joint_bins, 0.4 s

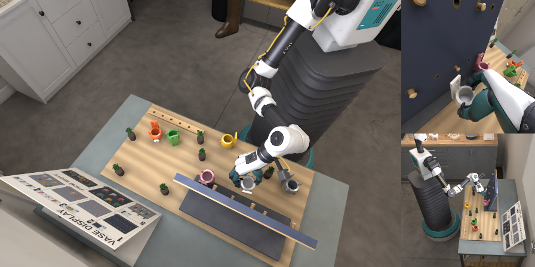R joints 5 32 102 -1 -102 107, 400 -489 127, 26 5 -96, -24 -97 -11, 47, tips 15 12 125, 24 73 125, 7 74 126, -10 43 55, -22 42 51. Torso joints 443. Base. Camera 618 -699 914, -49 11 -86, 23 97 -1

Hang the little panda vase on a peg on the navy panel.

137 123 106 115 120 150 85 128 128 128 128 128 128 128 128 128 128 128 128 128 128 128 128 128 128 128
